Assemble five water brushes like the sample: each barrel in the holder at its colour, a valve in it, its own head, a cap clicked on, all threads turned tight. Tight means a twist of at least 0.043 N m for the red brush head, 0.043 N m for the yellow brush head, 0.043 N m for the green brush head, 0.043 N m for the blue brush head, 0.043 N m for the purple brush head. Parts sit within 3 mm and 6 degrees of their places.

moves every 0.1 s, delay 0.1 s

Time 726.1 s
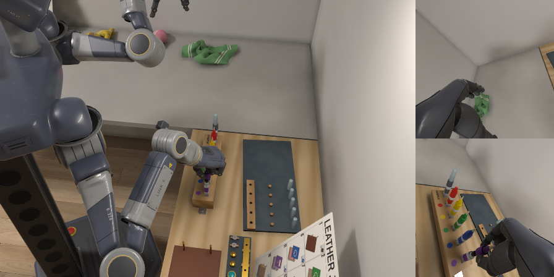C546 R501725431501600500584499554005t515532624i516559625m507545562r490543556l478542551e457702347 L470665555500600500409500459096t515512623i521394624m504394625r487393622l472396602e457658489

hold
hold
R499500501
R500502501
R500504500
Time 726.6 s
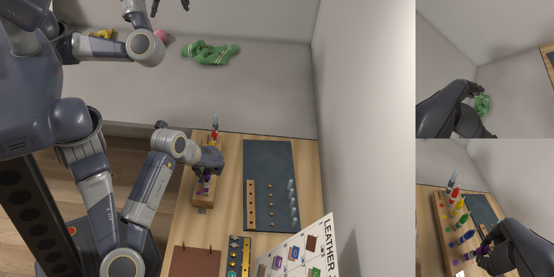C546 R501725431501600500584499554005t515532624i516559625m507545562r490543556l478542551e457703347 L470665555500600500409500459096t515512623i521394624m504394625r487393622l472396602e457658489

R500505500
R500505501t503512497
R500505501
R499505500
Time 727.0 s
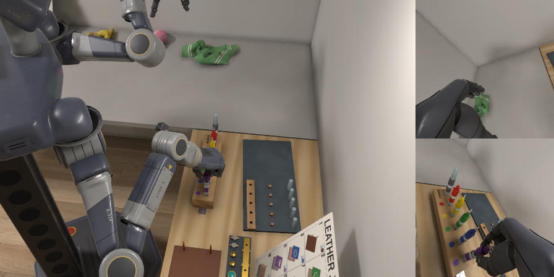C546 R502727431501600500584499554005t515532624i516559625m507545562r490543556l478542551e456704347 L470665555500600500409500459096t515512623i521394624m504394625r487393622l472396602e457658489

R499505500
R498505500
R498505500
R499504500
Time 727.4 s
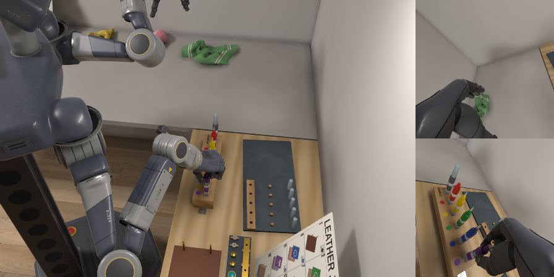C546 R502730431501600500584499554005t516532624i516560625m507545562r490543556l478542551e454705347 L470665555500600500409500459096t515512623i521394624m504394625r487393622l472396602e457658489

R499504500
hold
R499499500
hold
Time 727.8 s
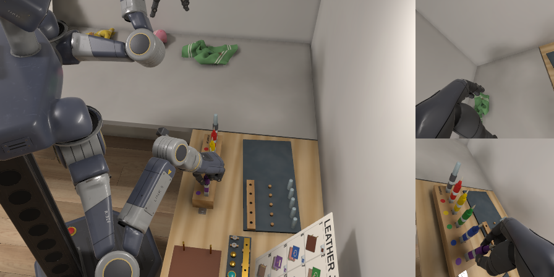C546 R502732431501600500584499554005t516532624i516560625m507545562r490543556l478542551e452706347 L470665555500600500409500459096t515512623i521394624m504394625r487393622l472396602e457658489

hold
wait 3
R499500501t501513496i502488496
Rt501503499i501497499m500500501r500500501l500500501
Rt500495500i500505500m500500502r500499502l500499502
